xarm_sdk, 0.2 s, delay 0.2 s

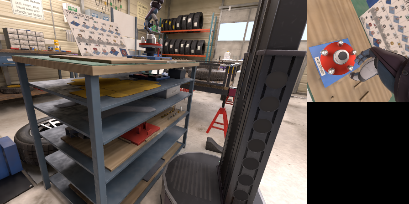R 442 -215 1046, -37 -9 -93, 90 22 -38, 32, tips 13 17 105, 20 61 105, 5 62 105, -9 34 56, -18 33 50. Base. Camera 126 707 891, 29 -91 -30, -95 -32 5
arm.set_servo_cartesian([442.4, -215.0, 1045.8, -157.9, -0.2, 103.7])
arm.set_gripper_position(337)
arm.move_thumb(12.9, 16.8, 104.6)
arm.move_index(19.9, 61.1, 105.1)
arm.move_middle(4.9, 61.5, 105.4)
arm.move_ring(-8.6, 33.7, 55.7)
arm.move_little(-18.1, 33.0, 50.1)
base.move(0.0, 0.0, 0.0)

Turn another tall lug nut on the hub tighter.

arm.set_servo_cartesian([445.7, -222.3, 1008.0, -158.0, 0.2, 99.2])
arm.set_gripper_position(334)
arm.move_thumb(12.8, 16.9, 104.6)
arm.move_index(20.1, 61.9, 104.9)
arm.move_middle(4.7, 61.0, 104.9)
arm.move_ring(-8.7, 33.6, 55.2)
arm.move_little(-17.9, 33.0, 50.3)
base.move(-0.1, 0.1, 0.0)
